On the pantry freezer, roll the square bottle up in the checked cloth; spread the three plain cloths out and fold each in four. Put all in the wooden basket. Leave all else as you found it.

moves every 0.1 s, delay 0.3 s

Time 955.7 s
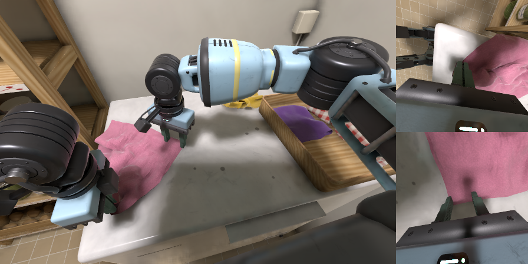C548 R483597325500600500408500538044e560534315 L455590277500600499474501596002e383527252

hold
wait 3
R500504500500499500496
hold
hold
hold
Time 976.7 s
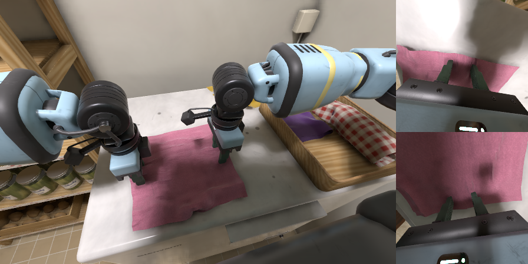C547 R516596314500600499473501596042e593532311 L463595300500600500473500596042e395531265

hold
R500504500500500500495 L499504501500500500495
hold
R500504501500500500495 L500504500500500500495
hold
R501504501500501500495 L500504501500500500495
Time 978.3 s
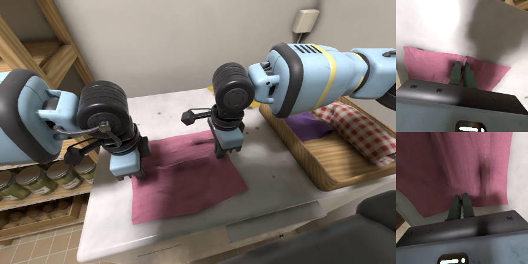C547 R516596314499600500473500596006e593532311 L463595300500600500473500596007e395531265

hold
R501504500499500500497
hold
hold
hold
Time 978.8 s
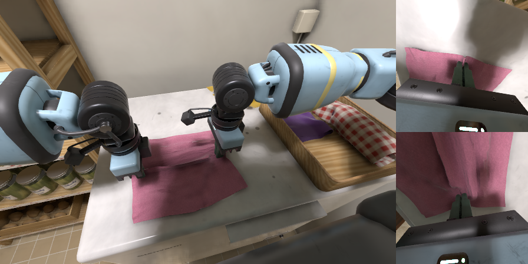C547 R516596314499600500473500596002e593532311 L463595300499600500473499596002e396531265

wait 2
R501500501500500499500 L499500501
R501494501501500499500 L499494501
R500485502 L499486502501500500500
R500479502502500501500 L499480502502500500500
R500478503 L499479502
R500479503502500500500e499487498 L498479503501499500500
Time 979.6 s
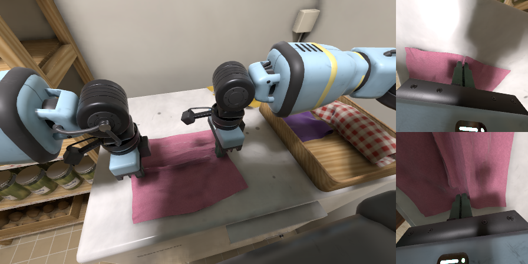C548 R516595314500600500473500596002e594532311 L463594300499600500473499596002e396531265

R499479505502500500500e499486498 L498479506502499501500
R498479507502500500500 L498480508503500501500
R498480509503500500500 L498481509
R497481510503500501500 L497481510502500501500
R497482511503500501500 L497481511503500501500
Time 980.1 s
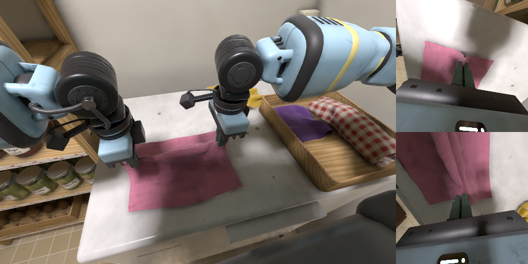C548 R516584316499600504473496596002e594526310 L462583302499600504472496596002e395525264

R497482513503500501500 L496482512503500501500
R496483514503500501500 L496483514503500501500
R496484515503500500500 L496484515503500501500
R496485516503500500500 L496485515503500501500
R496486516503500501500e496491499 L496486516503500501500e504492500
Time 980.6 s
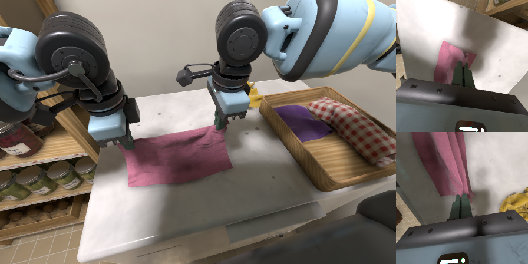C548 R514574321498600509473491596002e593522309 L461574307498600508473492596002e396520263

R496488515503500501500 L496488516503500501500e504492500
R497489514503500501500 L496490514503500501500e503494500
R497493512 L496493512
R498495509502500500500 L497495509502500500500
R499498505 L499498505
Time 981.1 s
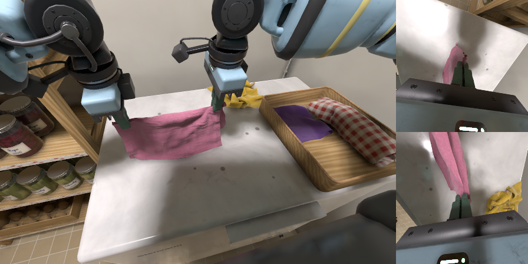C548 R512565331496599514473485595002e590518309 L459565316496599514473485595002e399516264

hold
hold
hold
hold
hold
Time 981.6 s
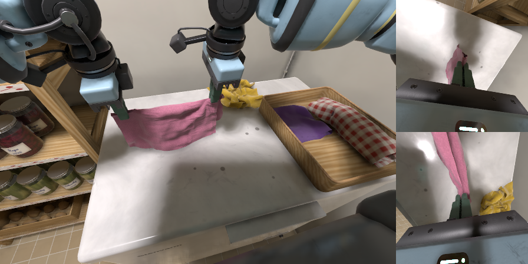C548 R511563335496598517473483595002e589517309 L457563320496598517473483595002e399516264

hold
hold
hold
hold
hold
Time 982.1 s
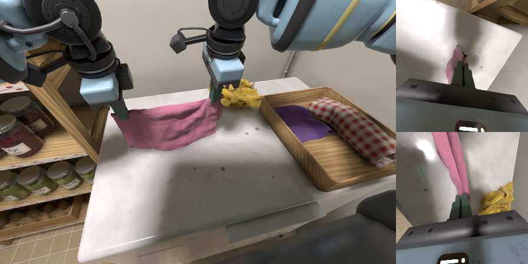C548 R511563335496598517473483595002e589517309 L457563320496598517473483595002e399516264

hold
hold
hold
hold
hold
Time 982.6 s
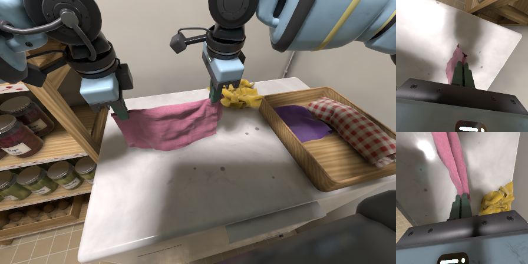C548 R511563335496598517473483595002e589517309 L457563320496598517473483595002e399516264

hold
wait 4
R500505500500500501500 L501504499
R500509499501500501500 L501509498501501501500
R501512496502501501500 L502513495502501501500
R502513491502501501500 L502514491503500501500
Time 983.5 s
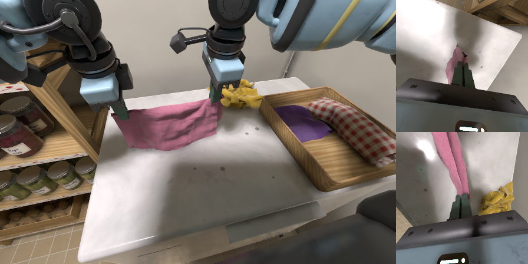C548 R511563335496598517473482595002e589517309 L457563320496598517473483595002e399516264

R503513488502500501500 L503512488
R504511486502500500500 L504511486502500500500
R504511485502500500500 L504511485
R504511484 L504511485501500501500
R504511485501500500500 L504510485502500501500
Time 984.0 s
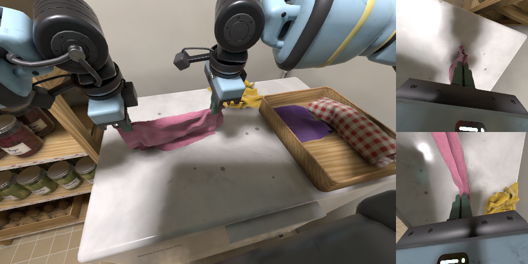C548 R512570330494598520474479594002e592520309 L459570316494598521474479594002e398518263

R504510485502500501500 L504510485
R504510485 L503510485501500500500
R504511485501500500500e504500498 L504511485501500500500e498501499
R504511485 L504511485e499500499
R503511485501500500500 L504511485501500500500
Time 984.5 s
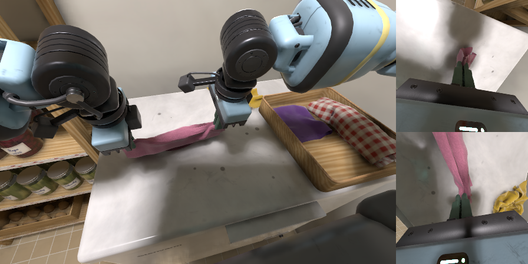C548 R514575323493597523475476594002e595523308 L461575308493597523474476594002e395520262

R504512485 L504511485
R504512486 L504512485
R504511486501500500500 L504512485501500501500
R504511486 L504512485
R504512485 L504511486
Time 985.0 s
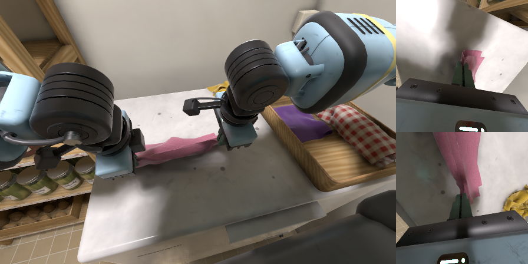C548 R516582314493597525475474593002e597524308 L463582299493597525474474593002e394521262

R503513485 L504512486
R503512485 L503512485
R504511485 L503512485
R504511487 L504510487
R503510488 L504509488e503501503
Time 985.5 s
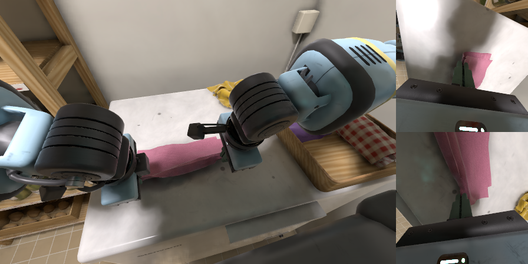C548 R519588306493596526475473593002e598527308 L466588291492596526474473593002e395523263

R502508491 L502508491
R502505494 L501505494
R501503496 L501503496
hold
hold
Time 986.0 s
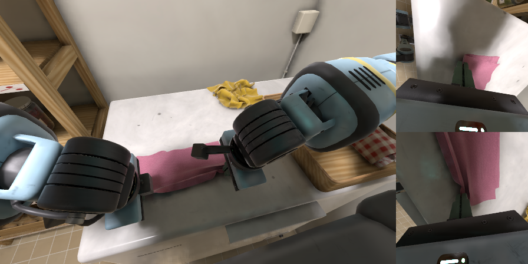C548 R520594299493596526475473593002e597530309 L467593285492596526474473593002e396526265

hold
R501499499498500499515 L500499499498500499514
R501498498496500499500e501495499 L501498498496500498500e498500498
R501498498 L501499498497500498500
R501499498498500500506 L501500499498500499507
R501499495496499499500 L501499495496500499500
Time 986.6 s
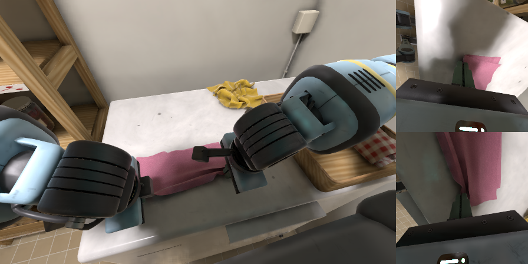C548 R521594298493597525474474593006e597530309 L467594284493597525474474593004e396526265

R502498491494499498500 L502497491494500499500
R503497488493500498500 L503497488493500498500
R503496487493500498504 L503497487493500498503
R503494490493500498500 L503494490493500499500
R502492493493500498500 L502492493493500499500
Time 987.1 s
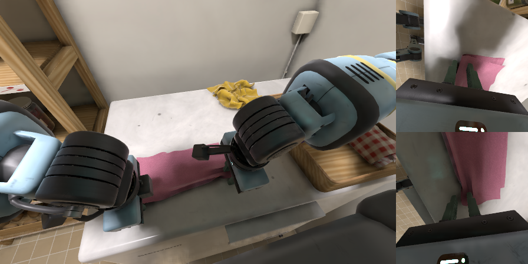C548 R521594296495598517473482595023e598529309 L468593281496598517474482595023e395527264

R501490496495500499500 L501490496495500498500
R500488497496500499500 L500488497496500498503
R500487499497500499500 L500487498497500499500
R500487500497500499503 L501487500498500500500
R501487499 L500487500498500500500
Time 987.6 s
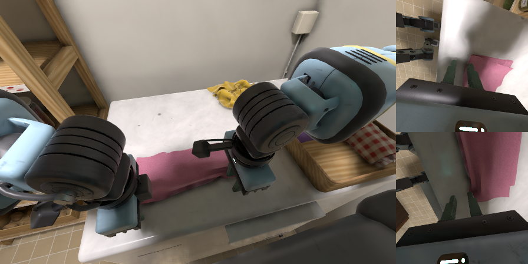C548 R523590291498600506473494596027e598528308 L469591277498600506473494596026e394527263

R500488499498500500500 L500489500498500500500
R500493500 L500493500
hold
R500500500 L500500500
hold
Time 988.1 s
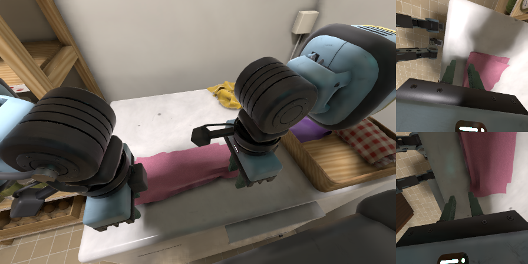C548 R523583291500600501473499596030e599525308 L470583276500600501473499596029e394524262

R499500500500500500503 L499500500500500500503
R497499502500504500500 L494498501
R495498503500508500503e495493500 L488495502
R492497504500512500500e492492501 L482493502e485497486
R490496505500515500504 L478491503e483495483
R489496507500517500500 L477490503e482497482
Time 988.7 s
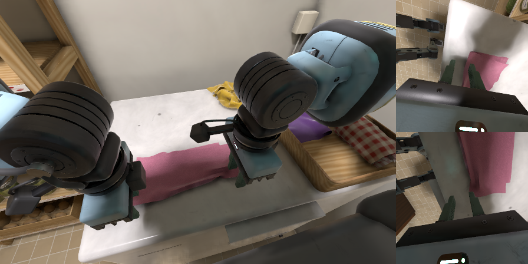C548 R523582291500600500474500597033e598525308 L469582276500600500473500596032e393523262

R489498506500517500503 L477491503499500500504e483498482
R488498506500516500500 L478492503e486500484
R488498506500516500504 L478492503500500500503e486500483
R488499506500517500500 L478493503e486502483
R488499505499517500503 L479493503e488500484
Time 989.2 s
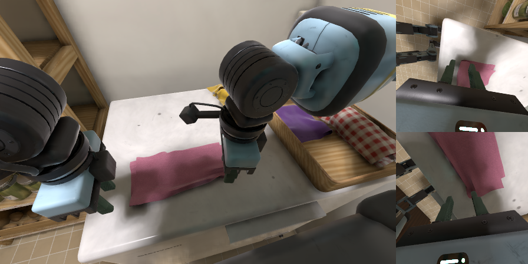C548 R518580294500600500501500600043e593521309 L459577277500600500473500596032e384522253

R488500505499516500500 L479493503e489502485
R489500505500516500504 L480494503e490503486
R488501506500516500500 L480495502e491502486
R486501506500516500504 L480494502500500501503
R485503505500517500500 L479495502
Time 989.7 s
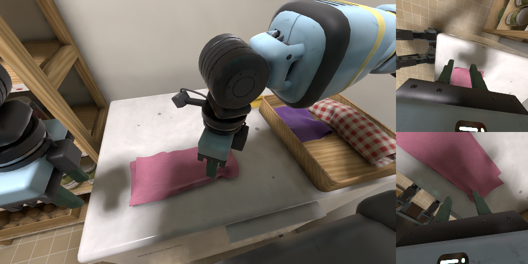C548 R511579297500600500532500595050e587519310 L446573279501600500473500596038e377522243

R485504505500517500503 L479495503500500500500
R485505506500516500500 L479495503
R484505506500516500503 L480495502
R485506505500517500500 L482496502
R487506504500517500504 L483496502500500500503
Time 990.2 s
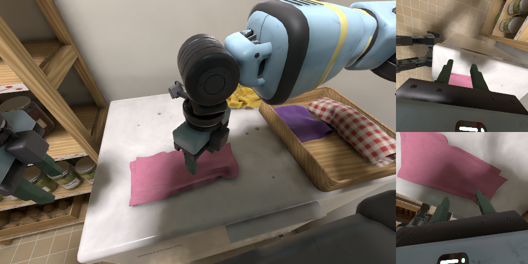C548 R504580299500600500560500580061e579518312 L435570280500600500473500596041e372523235

R489506504500516500500 L485497501
R490507503500516500500e491500501 L487498500
R493510502500516500500e492498500 L490499500
R495512502500514500500 L491499499
R496516502500511500500 L493500499
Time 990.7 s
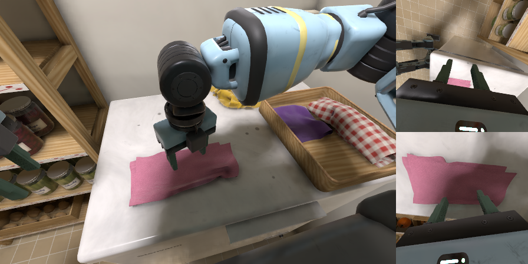C548 R495583302501600500584499555068e571519313 L424567281501600500473500596044e369525229

R497519501500509500503 L495500499
R499517500500507500500 L496500499
R500512500500504500500
R500506500
hold
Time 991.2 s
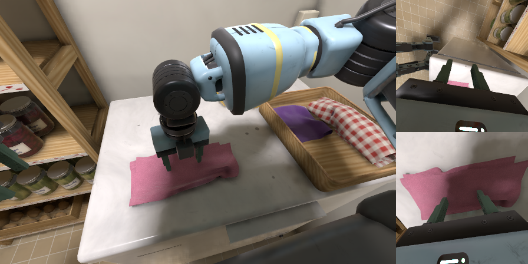C548 R492590303501600500594499534068e567521314 L420567281501600500474500596044e367526226

hold
hold
R500501500500501500500
R500502500
R500504500
R500504500
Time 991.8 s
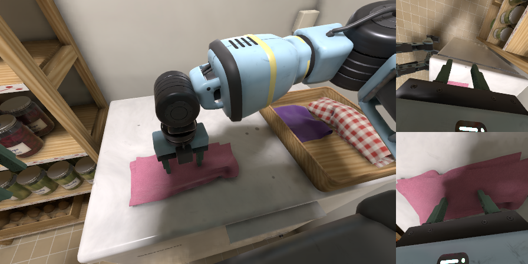C548 R492595303501600500596499529071e567523314 L419567280500600500473500596044e367526225

R500504500
R500505500
R500505500
R500505500500500500497
R500505500500500500509
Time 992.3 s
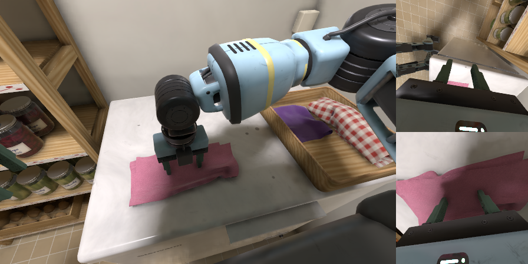C548 R492597303501600500596499528071e567524314 L419567280500600500473500596044e367526225

hold
hold
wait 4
R501504500499500500500
hold
hold
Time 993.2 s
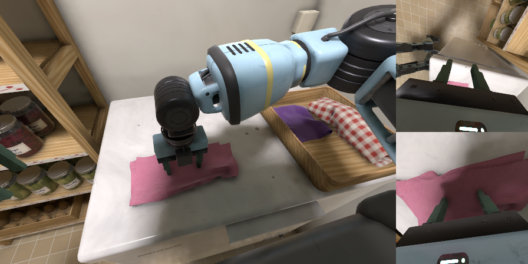C548 R492597303501600501596499528070e566524314 L419567280500600500473500596044e367526226

R501505500500500500496
hold
R501504500
hold
R500504500499500500495
hold
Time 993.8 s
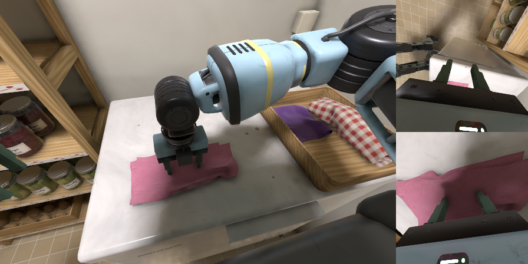C548 R492597304501600501596499528066e566524314 L419567280500600500473500596044e367526226

hold
hold
R500505500500500500495
hold
R501504500
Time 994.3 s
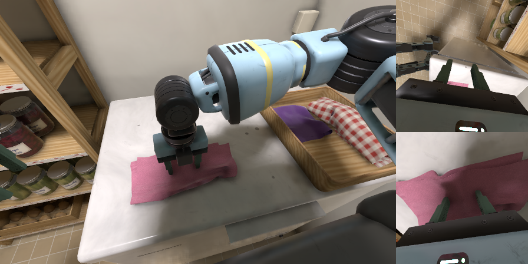C548 R492597303501600500596499528061e566525314 L419567280500600500473500596044e367526226

hold
R500504500500500500495
hold
hold
hold
R501504500499500500496
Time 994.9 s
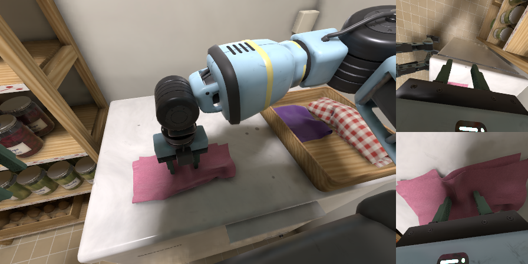C548 R492597304501600500596499528052e566524314 L419567280500600500473500596044e367526226

hold
hold
hold
R500504499500500500495
hold
hold
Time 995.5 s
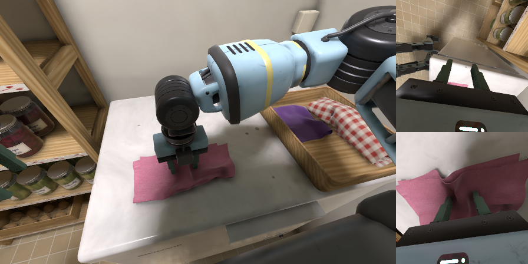C548 R492597304501600500596499528048e567525314 L419567280500600500473500596044e367526226

hold
R501504500500499500495
hold
hold
hold
R500505500499500500496
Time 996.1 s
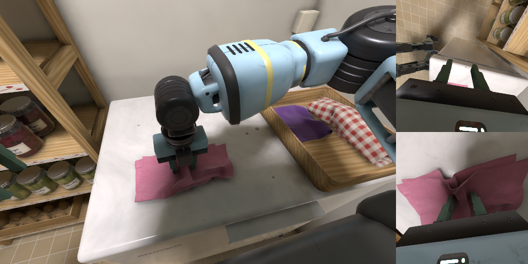C548 R492597303501600500596499528039e566524314 L419567280500600500473500596044e367526226

hold
R501504500
hold
R500504500500500500495
hold
hold
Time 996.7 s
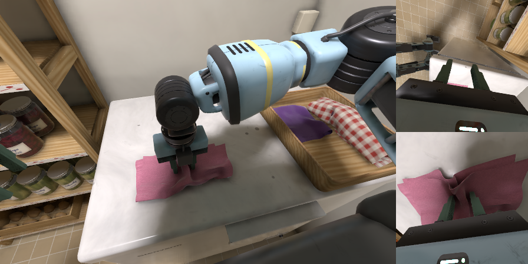C548 R492597303501600500596499528036e566525314 L419567280500600500473500596044e367526226

hold
R501504500500500500495
hold
hold
hold
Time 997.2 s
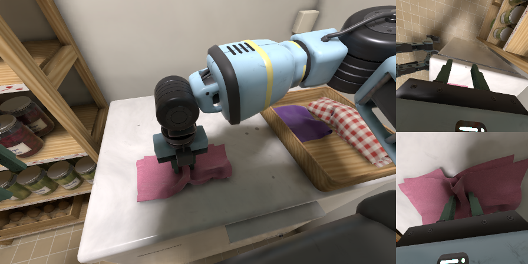C548 R492597303501600500596499528031e566525314 L419567280500600500473500596044e367526226

R500504500499500500496
hold
hold
hold
R500504500500500500494
hold
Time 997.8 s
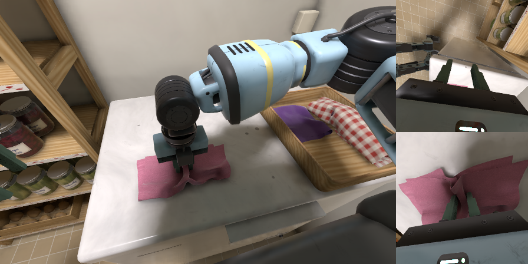C548 R492597303501600500596499528023e566525314 L419567280500600500473500596044e367526226

hold
hold
R500504500500500500495
hold
hold
hold
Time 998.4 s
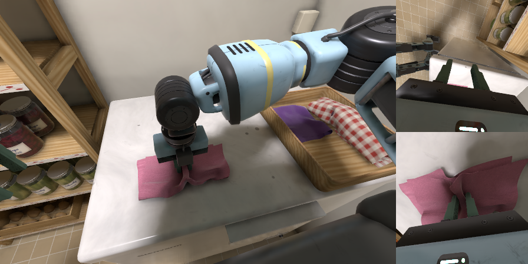C548 R492597304501600500596499528018e566525314 L419567280500600500473500596044e367526226

R500504499499500500493
hold
hold
hold
R500504500500500500494
hold
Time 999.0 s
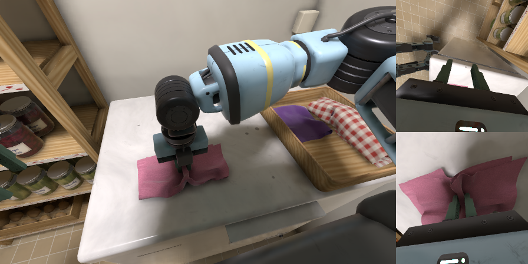C548 R492597303501600500596499528014e566525314 L419567280500600500473500596044e367526225

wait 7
R500503500500499500500
hold
hold
hold
hold
hold
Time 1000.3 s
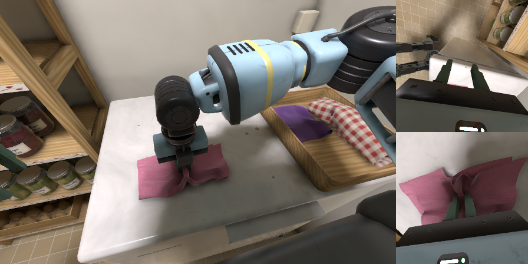C548 R492597303501600500596499529013e566525314 L419567280500600500473500596044e367526225

hold
hold
hold
hold
hold
R500502500
R500501500
R500499500
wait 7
R500500500500501500511
R500499500
hold
hold
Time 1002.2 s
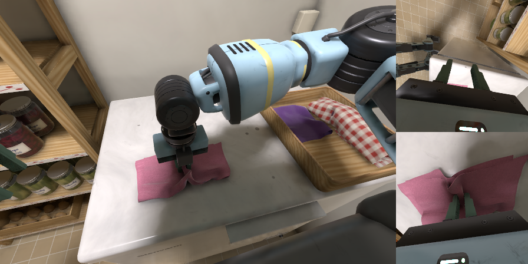C548 R492596303501600500596499529013e567524314 L419567280500600500473500596044e367526225

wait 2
R500501500
R500502500
R501503500500499500500
R500503500
R500504500
hold
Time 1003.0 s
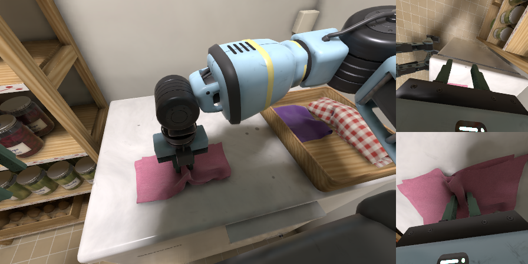C548 R492596303501600500596499528024e567525314 L419567280500600500473500596044e367526225

hold
R500503500500500499500
R501503500500500499494
R501503500500500500500
hold
hold
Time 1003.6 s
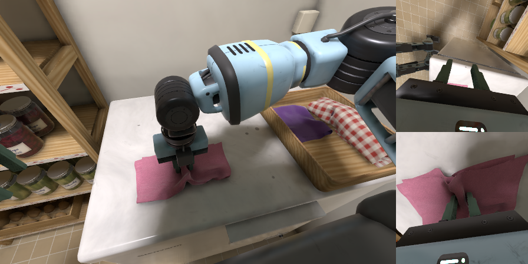C548 R492597303502600501596498529024e566525314 L419567280500600500473500596044e367526225

R500503500500500500491
R500503500500500500491
R500503500500500500493
R500503500500500499493
R500503500500500499494
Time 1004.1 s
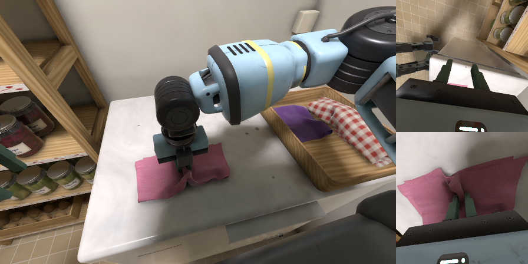C548 R492597303501600501596499529014e567525314 L419567280500600500473500596044e367526225

R500503500499500500494
R501503500499500500494
hold
hold
hold
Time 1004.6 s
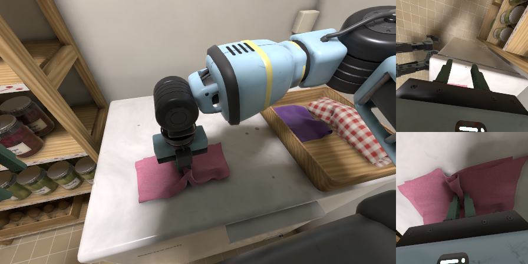C548 R492597303502600501596498529012e566525314 L419567280500600500473500596044e367526226

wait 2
R500500500
R500497500
R499493500500500501500
R499489500
R499488500
R499488500
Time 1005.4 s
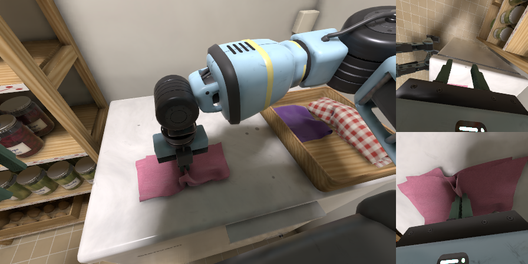C548 R492596303502600500596498529003e566524314 L419567280500600500473500596044e367526225

R499488500
R499488501499500501500
R499489500
R499491500
R499493500
